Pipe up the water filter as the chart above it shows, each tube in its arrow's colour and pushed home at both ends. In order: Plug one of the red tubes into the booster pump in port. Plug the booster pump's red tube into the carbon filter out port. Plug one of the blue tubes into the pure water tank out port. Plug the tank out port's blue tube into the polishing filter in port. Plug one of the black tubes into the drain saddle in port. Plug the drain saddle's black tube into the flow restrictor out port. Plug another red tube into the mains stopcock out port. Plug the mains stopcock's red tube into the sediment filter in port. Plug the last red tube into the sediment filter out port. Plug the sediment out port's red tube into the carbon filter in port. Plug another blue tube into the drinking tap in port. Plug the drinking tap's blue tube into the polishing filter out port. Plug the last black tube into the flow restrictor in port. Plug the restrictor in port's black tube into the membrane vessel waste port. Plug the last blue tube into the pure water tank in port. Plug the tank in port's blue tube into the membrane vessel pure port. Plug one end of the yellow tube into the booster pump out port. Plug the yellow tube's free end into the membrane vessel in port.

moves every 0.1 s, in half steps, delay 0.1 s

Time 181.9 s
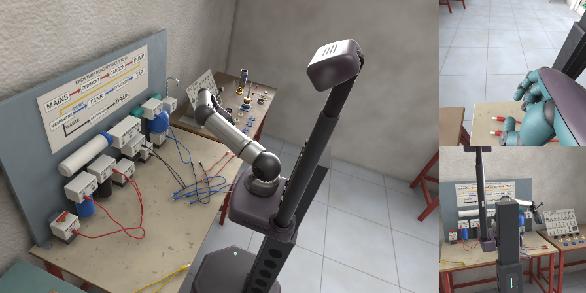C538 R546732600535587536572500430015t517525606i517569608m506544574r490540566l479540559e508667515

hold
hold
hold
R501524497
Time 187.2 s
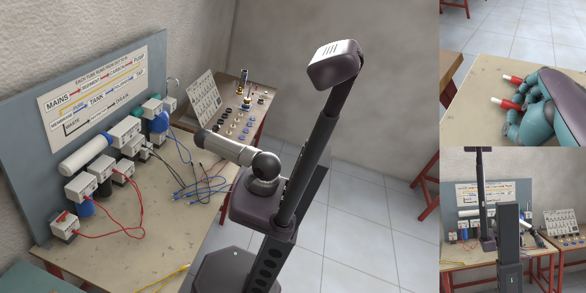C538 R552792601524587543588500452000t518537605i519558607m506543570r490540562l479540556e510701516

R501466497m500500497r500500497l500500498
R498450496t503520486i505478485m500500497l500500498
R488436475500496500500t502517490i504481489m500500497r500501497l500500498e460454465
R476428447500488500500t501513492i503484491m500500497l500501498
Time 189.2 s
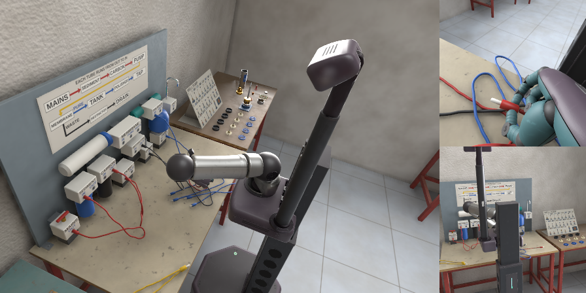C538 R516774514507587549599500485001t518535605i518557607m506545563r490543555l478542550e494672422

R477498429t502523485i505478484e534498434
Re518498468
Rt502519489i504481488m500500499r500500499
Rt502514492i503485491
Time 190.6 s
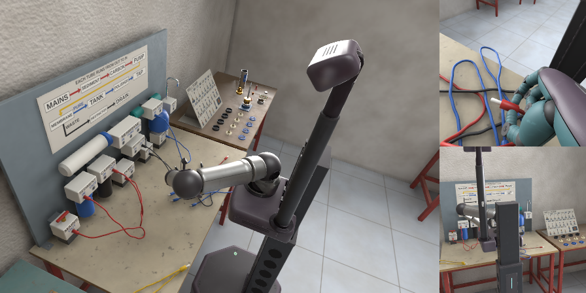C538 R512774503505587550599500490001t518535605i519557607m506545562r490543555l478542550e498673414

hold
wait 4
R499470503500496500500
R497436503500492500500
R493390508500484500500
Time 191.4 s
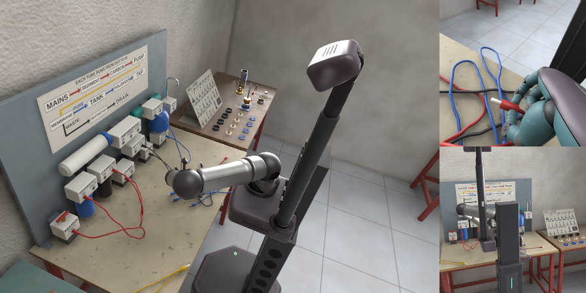C538 R512773503505587550600500490001t518535605i519557607m506545562r490543555l478542550e499670414

R490356511500478500500
R486334517500474500500t501517491i503483489m500500501r500500501l500500501
R486322522500472500500t502520488i505481486
R486318526500472500500t502523485i505478483
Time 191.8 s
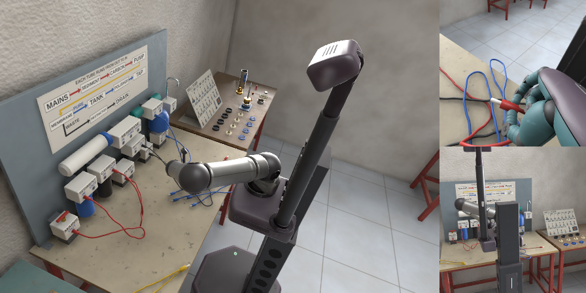C538 R509752504499587550600500502001t518535605i519557608m506545562r490543555l478542551e507654409

R487318530500474500500t503526482i505476480
R487318534500474500500t504528479i507474478
R488320536502476499500t505530476i507472475
R490318540502476499500
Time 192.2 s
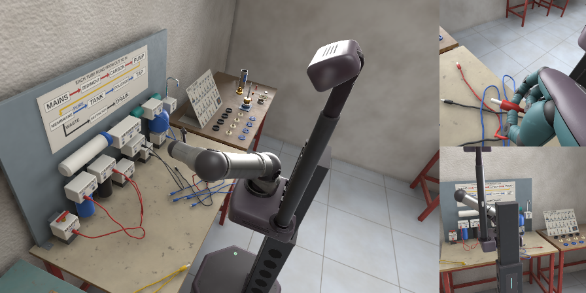C538 R506725509492587548599501516000t517536605i519557607m506545563r490543556l478542551e519637407

R490318540502478499500
R490318542502478499500t505529477
R490318542502480499500e570426523
R493316543502482499500
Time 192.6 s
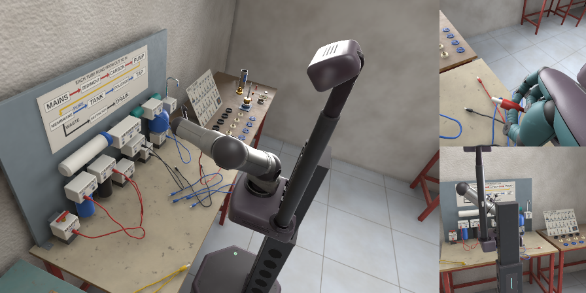C538 R504698514486587547596500527000t518537605i519558607m506545563r490543556l478542551e530625409

R492316541502484499500
R494316540502486499500
R495316537502486499500e545452537
R493316534500488500500e539454542
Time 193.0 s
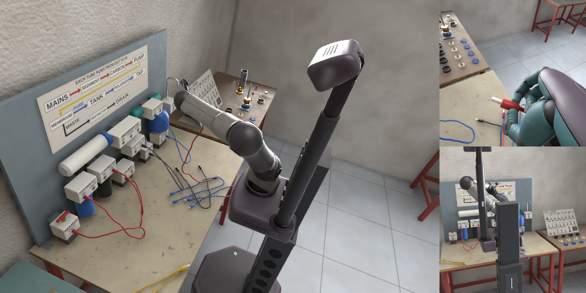C538 R502670520483587546593500536000t518537605i519558607m506545563r490543556l478542551e538616414

R494320531500490500500e532458545
R496342526e519468542
R498372521e511478534
R501416511
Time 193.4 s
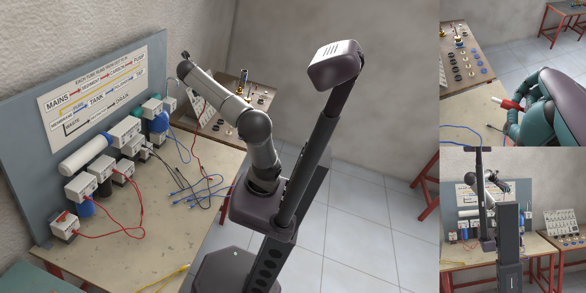C538 R501645524480587545591500540000t518537605i519558607m506545563r490543556l478542551e542610421

hold
hold
hold
hold
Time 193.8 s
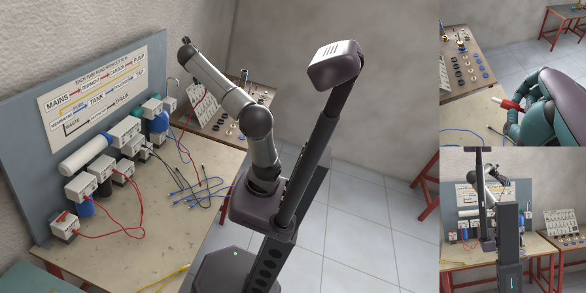C538 R501637525480587545591500541000t518537605i519558607m506545563r490543556l478542551e543609422

hold
hold
hold
hold
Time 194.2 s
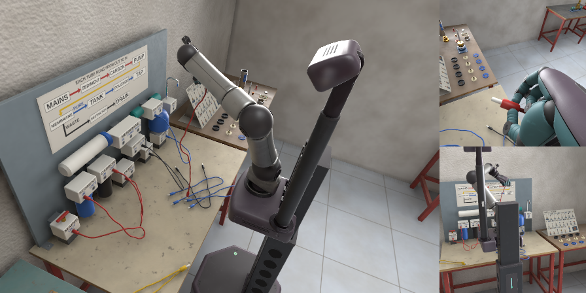C538 R501637525480587545591500541000t518537605i519558607m506545563r490543556l478542551e543609422

hold
hold
hold
hold
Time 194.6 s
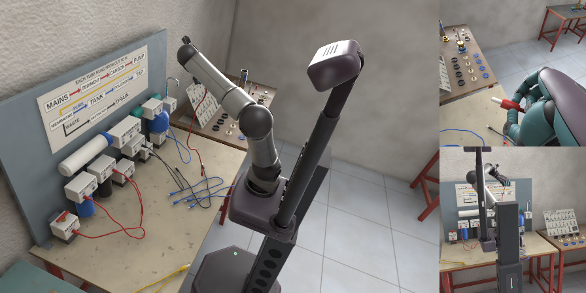C538 R501637525480587545591500541000t518537605i519558607m506545563r490543556l478542551e543609422

hold
hold
hold
hold
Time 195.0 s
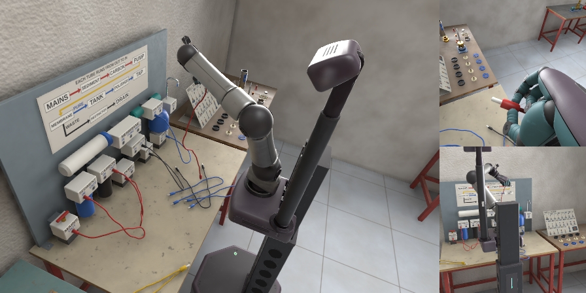C538 R501637525480587545591500541000t518537605i519558607m506545563r490543556l478542551e543609422

hold
hold
hold
hold
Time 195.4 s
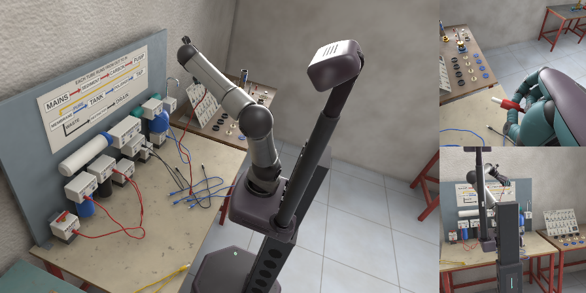C538 R501637525480587545591500541000t518537605i519558607m506545563r490543556l478542551e543609422

hold
hold
hold
hold
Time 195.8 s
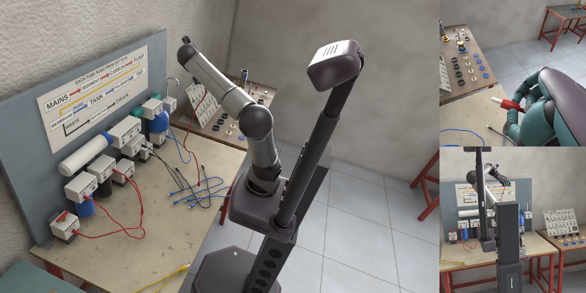C538 R501637525480587545591500541000t518537605i519558607m506545563r490543556l478542551e543609422

hold
hold
hold
hold
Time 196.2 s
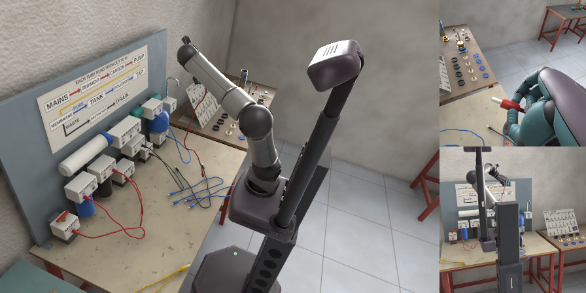C538 R501637525480587545591500541000t518537605i519558607m506545563r490543556l478542551e543609422

hold
hold
hold
hold
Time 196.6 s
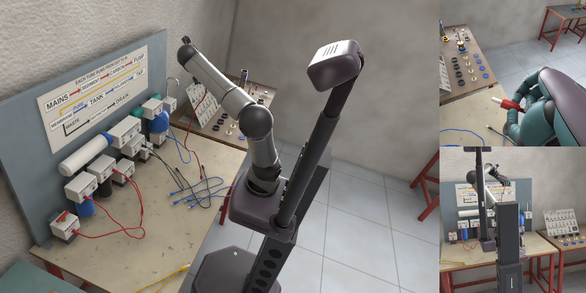C538 R501637525480587545591500541000t518537605i519558607m506545563r490543556l478542551e543609422

hold
hold
hold
hold
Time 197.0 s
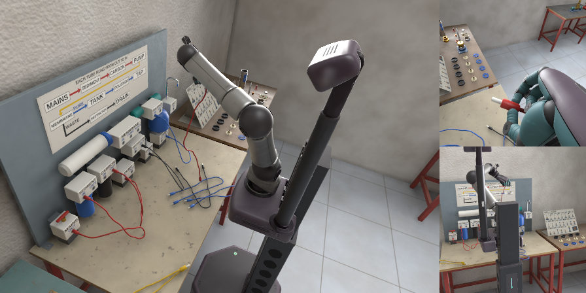C538 R501637525480587545591500541000t518537605i519558607m506545563r490543556l478542551e543609422

hold
hold
hold
hold
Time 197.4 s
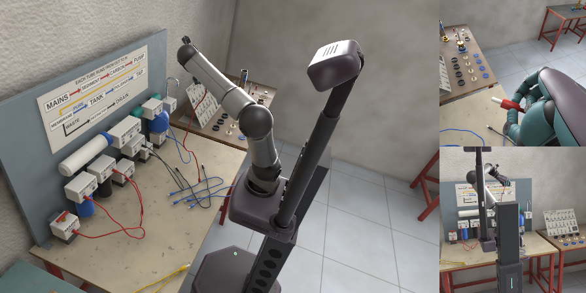C538 R501637525480587545591500541000t518537605i519558607m506545563r490543556l478542551e543609422

R493500475
R483500444
R467498399500498500500
R456498364502496499500e520530434
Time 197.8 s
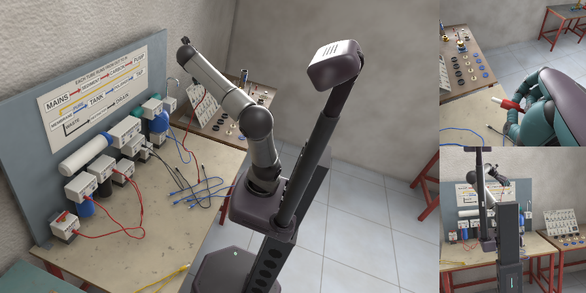C538 R499637521480587545591500541000t518537605i519558607m506545563r490543556l478542551e543611419

R448498339501494497500e525534429
R446500329503492497500t505526480i507472478e523538430
R445500327502492495500t505528477i507471475e519540436
R445500327502490495500
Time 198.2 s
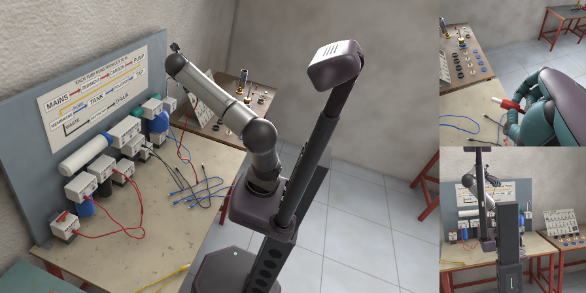C538 R491637497480587546590498543000t518537605i518558607m506545563r490543556l478542551e547617408

R445500327501488493500
R445502327501486493500
R446514329503478492500
R449534336505470491500
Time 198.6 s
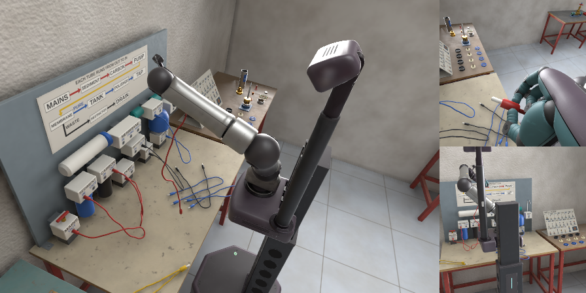C538 R482637471480586546587494549000t518537605i519558607m506545563r490543556l478542551e547623400

R456572355502462495500
R462606379499462498500
R467634399495464504500t504525481i506473479m500500499r500500499l500500499
R469648409491468509500t504523484i506475482
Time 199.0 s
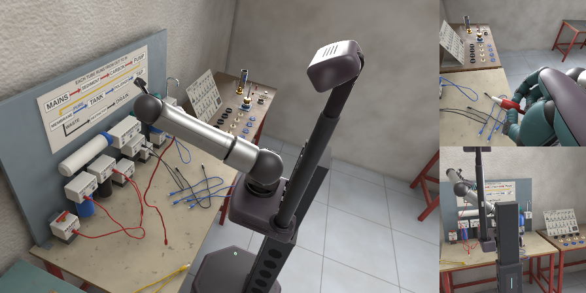C538 R474647449474586543577491564000t518537605i519558607m506545563r490543556l478542551e553630392

R470654410486470513500t504526481i506473479
R471654412481472517500t505528477i508471475l501500500
R473650416473470523500m500500501
R470646426463468530500t505528478
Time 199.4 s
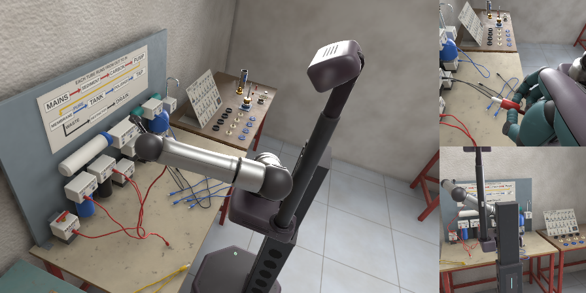C538 R469671435463587533566500575000t518537605i518558607m506545562r490543555l478542550e560636386

R459636453452466535500
R445628486446466536500
R425622523447470533500
R407624551453474528500
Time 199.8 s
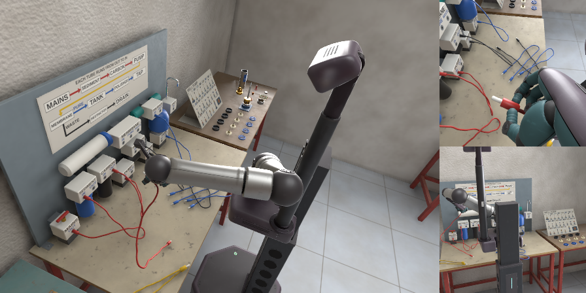C538 R461692426445583505550528582000t519537605i518558607m506545563r490543555l478542550e564633387

R395624568462480522500
R390624577468484517500
R389624579474488514500
R387624580476490511500
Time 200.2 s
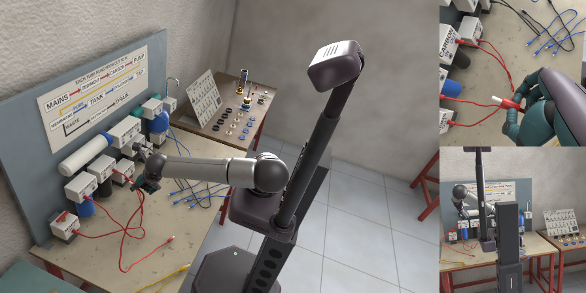C538 R445711434437575482537549579000t519537605i518558607m506545563r490543555l478542550e546631394

R385622581480492509500
R385622581482492508500
R383620580484492507500
R384616577484492507500
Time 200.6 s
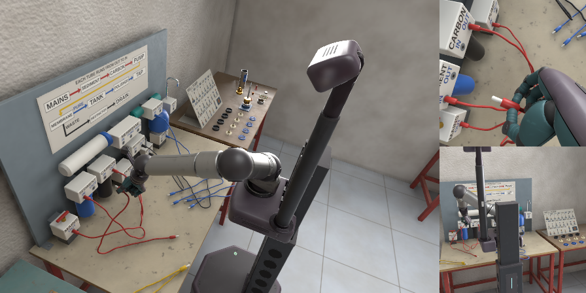C538 R428730445434570472531559575000t519537605i518558607m506545563r490543555l478542550e522636405

R398598566
R418574553
R449544532
R473520519
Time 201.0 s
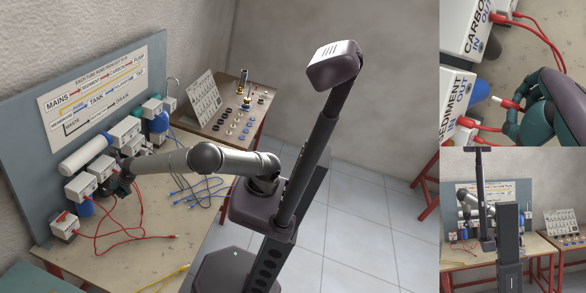C538 R412745454433567466527564572000t519537605i518559607m506545563r490543555l478542550e506645416

Rt503527480i507471477
Rt502523484i506474481m500500499r499501499
Rt502520487i505477484m500501497r499501498l500501499
Rt502516491i504480488
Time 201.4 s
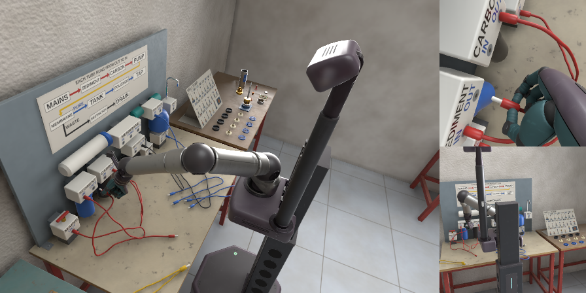C538 R410746455433566466527564572000t518537605i518558607m506545562r490543555l478542550e505647418

Rt501512493i503484491m500501499r500501499
Rt501513493m500500501r500500501l500500501
hold
R501496502
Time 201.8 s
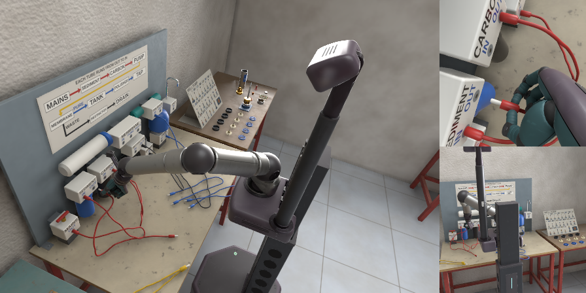C538 R410746455433566466527564572001t518535606i519558607m506546561r490544555l478543550e505647418

Rm500499501l501499501
hold
hold
R494498505492496486500
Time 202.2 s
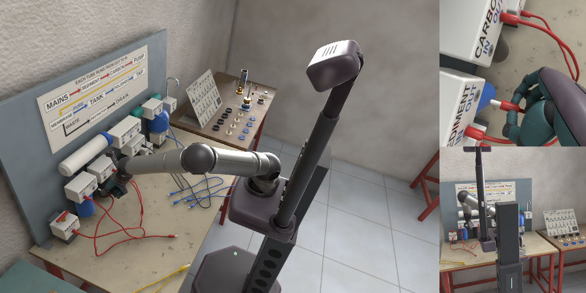C538 R410746455433566466527564572001t517535606i519557607m506545562r490544555l478542551e505647418

R484498509488492473500
R478498514487492471500
R478498514
R481496511
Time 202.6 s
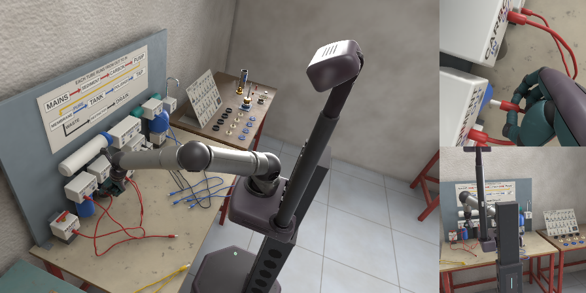C538 R407746457443572460533564569001t517535606i519557607m506545562r490544555l478542551e500649424

R484496507
R485496507t503515492m500500501
R485498507
hold
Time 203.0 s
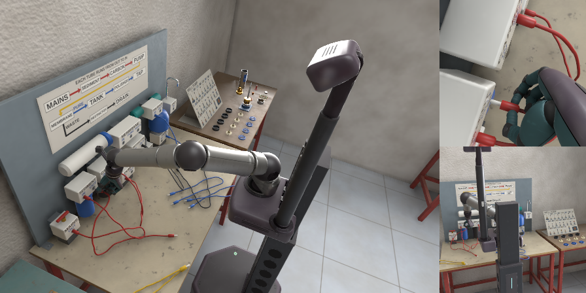C538 R404746457444572459533564569001t518535606i519557607m506545563r490544555l478542551e499651426

R495498504
hold
Rt503517491i503483490
Rt503520488i504481487
